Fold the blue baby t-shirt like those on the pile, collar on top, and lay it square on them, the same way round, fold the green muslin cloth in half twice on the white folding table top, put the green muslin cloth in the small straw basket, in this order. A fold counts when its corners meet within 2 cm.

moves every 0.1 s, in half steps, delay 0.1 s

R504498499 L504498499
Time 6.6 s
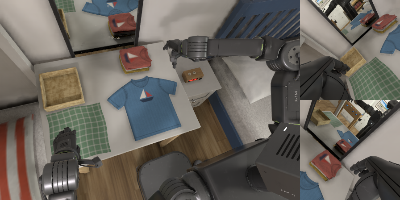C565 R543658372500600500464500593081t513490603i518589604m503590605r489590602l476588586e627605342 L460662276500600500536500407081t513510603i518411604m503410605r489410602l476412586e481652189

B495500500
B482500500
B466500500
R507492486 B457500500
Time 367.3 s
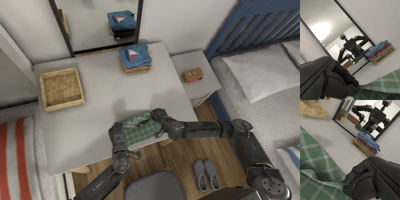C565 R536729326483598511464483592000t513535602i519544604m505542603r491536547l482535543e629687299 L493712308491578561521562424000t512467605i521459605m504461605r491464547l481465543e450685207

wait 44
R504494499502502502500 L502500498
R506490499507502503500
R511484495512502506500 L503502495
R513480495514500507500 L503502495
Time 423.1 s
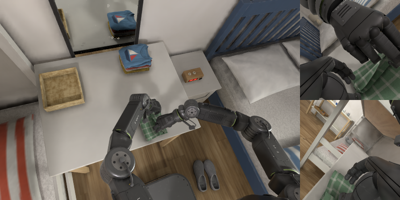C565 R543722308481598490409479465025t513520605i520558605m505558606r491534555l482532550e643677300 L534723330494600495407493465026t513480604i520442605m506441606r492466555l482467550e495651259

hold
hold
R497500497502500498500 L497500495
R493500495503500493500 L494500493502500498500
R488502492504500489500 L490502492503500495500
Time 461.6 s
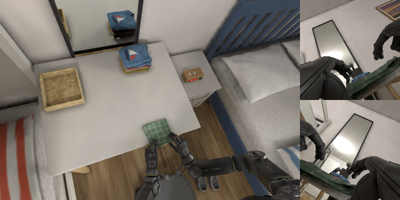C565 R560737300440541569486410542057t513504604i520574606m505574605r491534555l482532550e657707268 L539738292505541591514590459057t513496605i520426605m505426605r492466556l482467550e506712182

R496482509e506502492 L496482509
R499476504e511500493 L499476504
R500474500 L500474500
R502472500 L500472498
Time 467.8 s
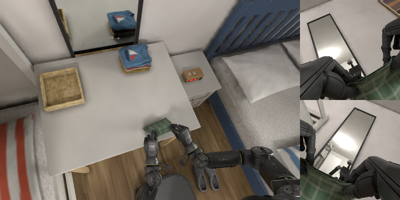C565 R557714310442549565483414549000t512532606i520541605m506543606r492536547l482535543e661702273 L534714302506549587517585451000t513471606i521461605m506462605r491464547l482465543e511714181

R486452538489500496500 L486452538489500496500
R486452538491500496500 L486456538489500496500
R485454540491500496500 L486456538489500496500
R485454540491500498500e484476538 L485456540489500498500
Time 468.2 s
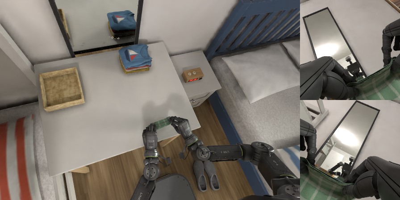C565 R554706317443554562481418554000t512532606i520541605m506543606r492536547l482535543e660700277 L532706309507554584519582446000t513471606i521461605m506462605r491464547l482465543e503712190

R485456542491500498500 L485458542491500498500
R483460545491500498500 L483460545491502498500
R484464547491500498500 L482464547491500498500
R482468549493500497500 L482466547493500497500
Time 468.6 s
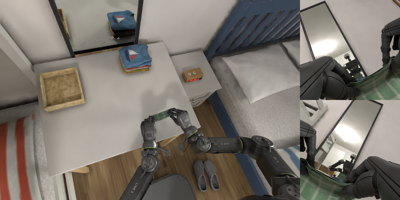C565 R551700324444558559480422559000t512532606i520541605m506543606r492536547l482535543e657696283 L529700316508558581520578441000t513471606i521461605m506462605r491464547l482465543e496708200

R482470549493500497500 L482472549493500497500e476470559
R481474551 L481476551493500497500
R481476553494500499500 L479478554
R479480554496500499500e476474528 L479480554496500499500
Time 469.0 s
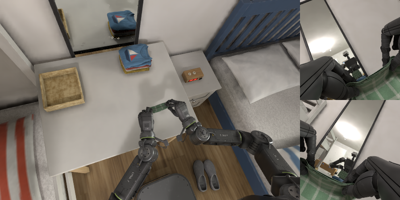C565 R548695333444561556479424562000t512532606i520541605m506543606r492536547l482535543e653692288 L526696325509562578521576438000t513471606i521461605m506462605r491464547l482465543e491703210

R481482553495500497500 L479480554496500499500
R481482553496500499500 L479482554496500499500
R481484553496500499500 L479484554496500499500
R480486556496500499500 L479486554496500499500
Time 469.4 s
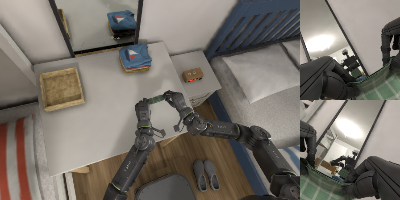C565 R544693342445563554478426564000t512532606i520541605m506543606r492536547l482535543e649688292 L522693334510564577522574436000t513471606i521461605m506462605r491464547l482465543e490699219

R480488556 L479488554
R481490551 L481490551498500498500
R483492545e473480518 L483492545
R488494536498500500500e477482515 L488494536
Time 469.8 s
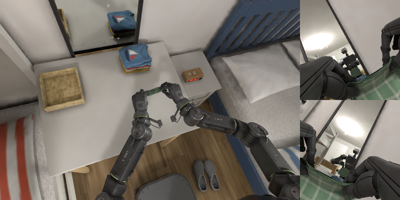C565 R540691352445565553478427565000t512532606i520541605m506543606r492536547l482535543e644685295 L518691344510565575522572434000t513471606i521461605m506462605r491464547l482465543e490695226

R492496528 L490496527
R496498517 L494496518
R498498509
hold
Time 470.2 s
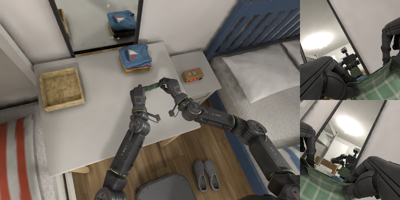C565 R539691357445565553478428566000t512532606i520541605m506543606r492536547l482535543e641683297 L517691349510565575522572434000t513471606i521461605m506462605r491464547l482465543e491693231

hold
hold
hold
hold
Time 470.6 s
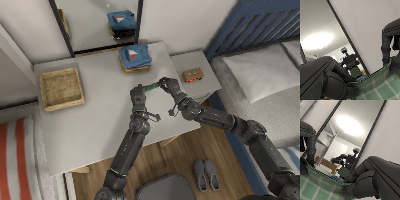C565 R539691357445565553478428566000t512532606i520541605m506543606r492536547l482535543e641683297 L517691349510565575522572434000t513471606i521461605m506462605r491464547l482465543e491693231

B505503504
B514509511
B525516520
R490504502500500498500 B534522527
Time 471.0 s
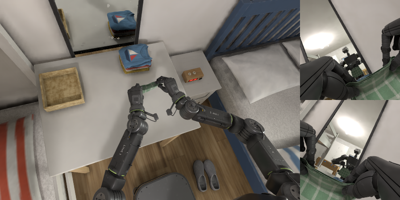C565 R533690358444565552477428565000t512532606i520541605m506543606r492536547l482535543e637683300 L512690349508565576523572435000t513471606i521461605m506462605r491464547l482465543e488693231

L490504502 B541527533
B547532538
L501496496500500500500 B551534541
B553536543
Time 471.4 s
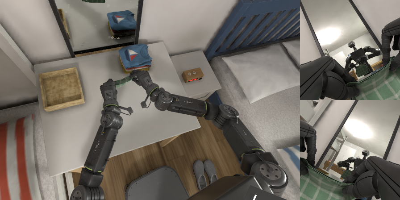C565 R504691363440565547471428563000t512532606i520541605m506543606r492536547l482535543e611683314 L483691353502565576529572437000t513471606i521461605m506462605r491464547l482465543e470692233

L499498496 B553535543
B550534541
L501498496 B546530537
B539526532
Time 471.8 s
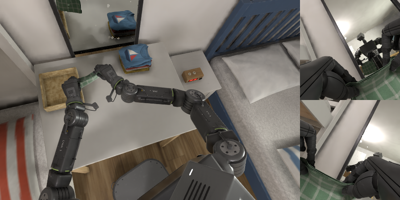C565 R458691366435565538462428559000t512532606i520541605m506543606r492536547l482535543e576683330 L438691353492566575537572441000t513471606i521461605m506462605r491464547l482465543e444692232

B531520525
B522514518
B512508509
hold
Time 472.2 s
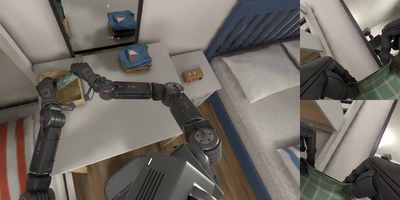C565 R435691364432565534458428556000t512532606i520541605m506543606r492536547l482535543e553683338 L417691350487565575541572444000t513471606i521461605m506462605r491464547l482465543e429692230

hold
hold
hold
hold
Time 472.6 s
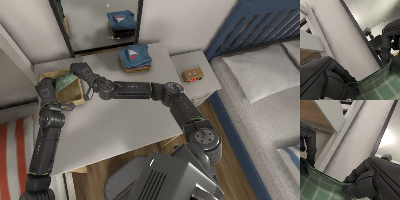C565 R436690364432565534459428556000t512532606i520541605m506543606r492536547l482535543e551683339 L417691350487565575541572444000t513471606i521461605m506462605r491464547l482465543e428692230

hold
hold
R503496497
hold
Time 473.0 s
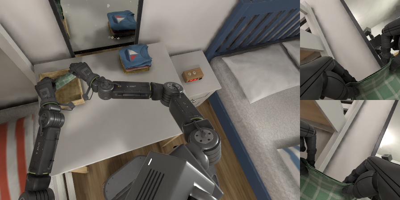C565 R435691364432565534459428556000t512532606i520541605m506543606r492536547l482535543e551683339 L417691350487565575541572444000t513471606i521461605m506462605r491464547l482465543e428692230

hold
hold
hold
hold
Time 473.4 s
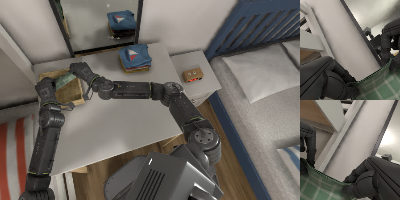C565 R435691364432565534459428556000t512532606i520541605m506543606r492536547l482535543e551683339 L417691350487565575541572444000t513471606i521461605m506462605r491464547l482465543e428692230

hold
hold
hold
hold
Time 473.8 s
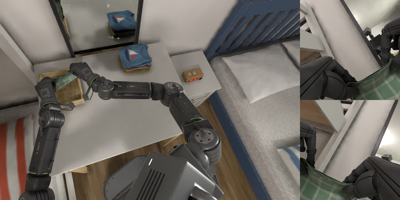C565 R435691364432565534459428556000t512532606i520541605m506543606r492536547l482535543e551683339 L417691350487565575541572444000t513471606i521461605m506462605r491464547l482465543e428692230

hold
hold
hold
R498498498500502500500 L496498501500502500500
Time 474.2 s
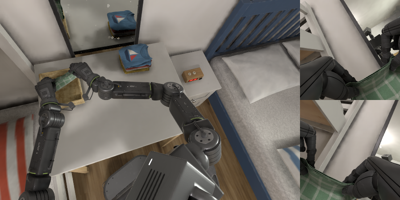C565 R435691364432565534459428556000t512532606i520541605m506543606r492536547l482535543e551683339 L417691350487565575541572444000t513471606i521461605m506462605r491464547l482465543e428692230

R494498501500504500500 L493498504500504500500
R488498503500508500500 L485498507500508500500
R484500504500512500500 L478500511500512500500
R479500507500514500500 L471500517500514500500
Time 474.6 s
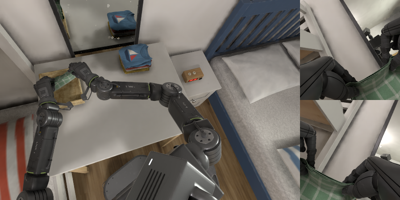C565 R434691365433565536460428557000t512532606i520541605m506543606r492536547l482535543e549683338 L415691351489565575539572443000t513471606i521461605m506462605r491464547l482465543e427691230

R475500508500518500500 L466500520500516498500
R472500512500518500500 L465498524500518498500
R472500512500518498500 L465498526498518498500
R473502516500518498500 L465498528498518500500
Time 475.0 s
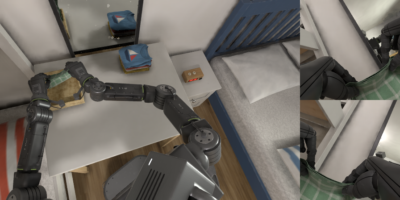C565 R430691367437566542466428561000t512532606i520541605m506543606r492536547l482535543e542684335 L410691355497566575534571439000t513471606i521461605m506462605r491464547l482465543e423685233

R475502516498518498500 L465500528498516498500
R478504519498518500500 L466502530498516498500
R478504519498516500500 L468504532498514498500
R478508521500514500500 L470506531498514500500
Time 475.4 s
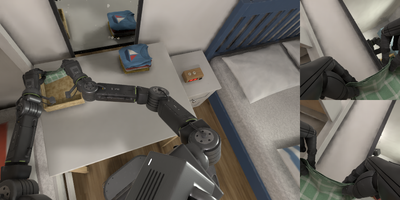C565 R425692370442566547472429565000t512532606i520541605m506543606r492536547l482535543e534683332 L404692361505567574529570435000t513471606i521461605m506462605r491464547l482465543e419674238

R480512521498514498500 L475510532498512500500
R484518520 L478516530498510500500
R488524519498508498500 L485522526498508500500
R493532516e475492489 L492530518498504500500
